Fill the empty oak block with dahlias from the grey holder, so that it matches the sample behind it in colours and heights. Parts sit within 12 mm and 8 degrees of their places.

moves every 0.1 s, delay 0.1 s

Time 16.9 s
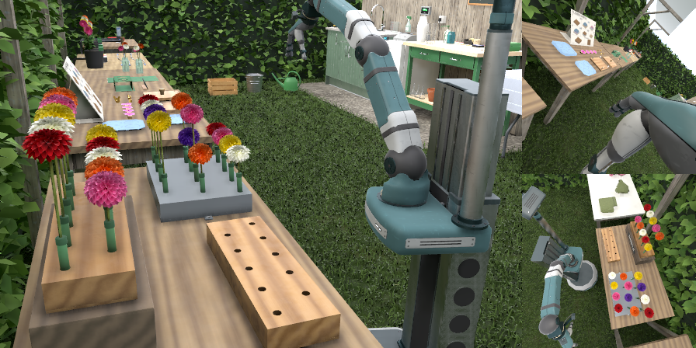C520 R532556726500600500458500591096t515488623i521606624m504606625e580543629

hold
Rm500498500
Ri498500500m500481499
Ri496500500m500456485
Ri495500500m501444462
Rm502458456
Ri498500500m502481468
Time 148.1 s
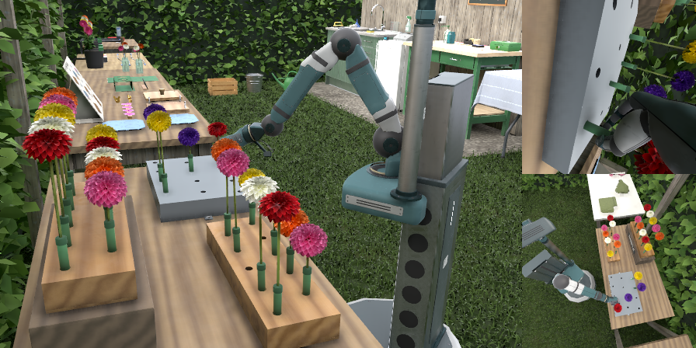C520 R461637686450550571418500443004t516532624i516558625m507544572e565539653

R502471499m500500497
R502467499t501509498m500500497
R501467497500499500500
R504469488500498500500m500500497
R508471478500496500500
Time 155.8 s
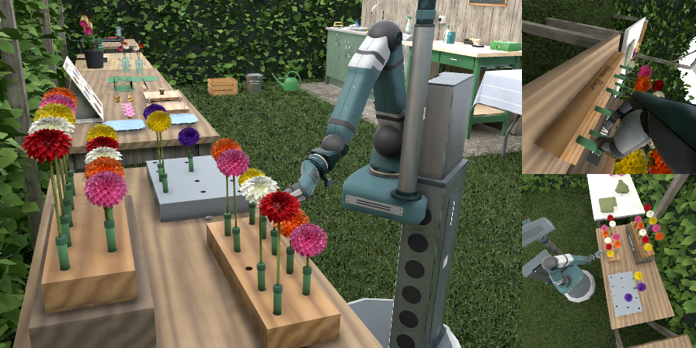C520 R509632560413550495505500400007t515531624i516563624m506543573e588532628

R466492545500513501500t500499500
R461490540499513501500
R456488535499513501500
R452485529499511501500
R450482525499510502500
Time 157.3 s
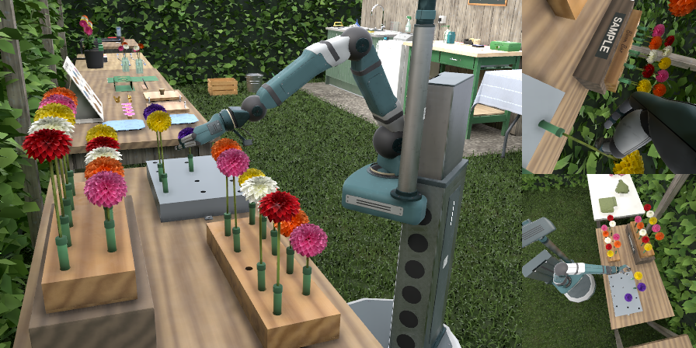C520 R442608605420547536456495410011t515528624i515566625m506543574e567538634

R472499514
R482503510500502501500
R490503506
hold
R499500501500500500500
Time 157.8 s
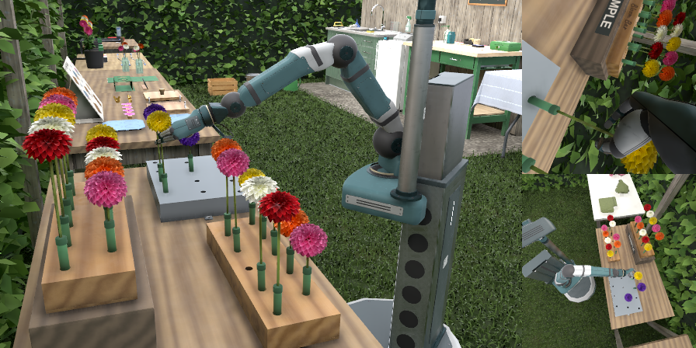C520 R426606614422547542450495413011t515528624i515566625m506543574e558543634

R500500500
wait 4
R500500499t500503499i500497499
R501499498t500504499i500495499m500500498
Rt500504500i500495500m500500501
Rm500500501
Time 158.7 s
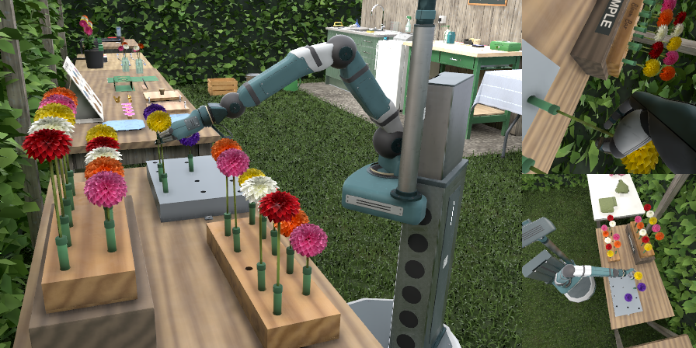C520 R426607613422547542451495413008t515530624i515563625m506543574e558543634

Rt500502501i500497501
Rt500503500i501496500
R500500500t500504500i501495500
Rt500505500i501494500
Ri500495500
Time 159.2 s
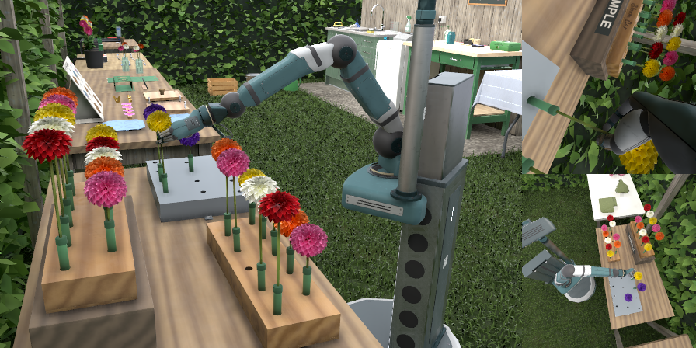C520 R426606613422547542451495413002t515534624i516558626m506543574e558543634

Rt499504500i500494499
Rt500501499i500497499
Rt500504498i501495498m500500498
Rm500500497
Rt501506499i501495499m500500497
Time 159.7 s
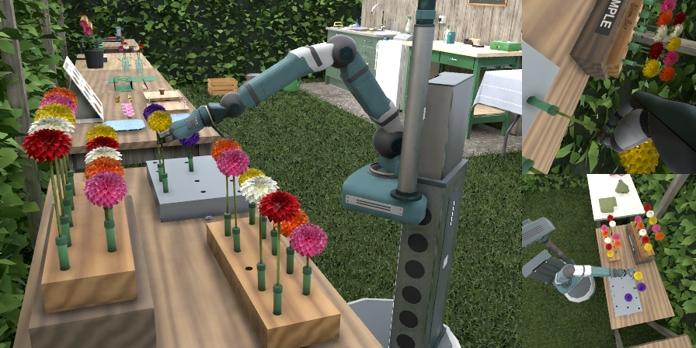C520 R426606613422547542451495413000t515537625i516554626m506543574e558543634

Rm500500497
hold
Rt500504499m500500497
hold
R500499500
R500495499
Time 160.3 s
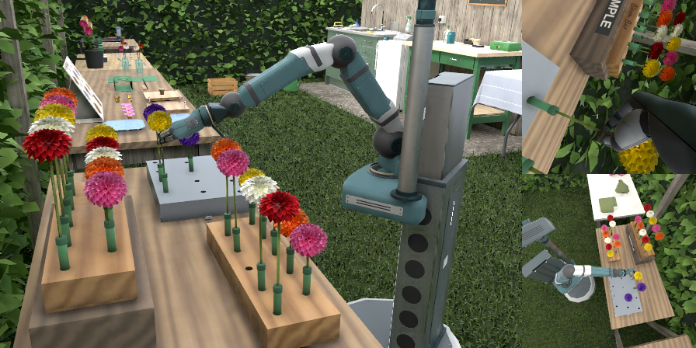C520 R426606613422547542451495413000t515537625i517554626m506543569e558543634

R501489499
R504479498500499500500
R505472497
R504468497
R503468497
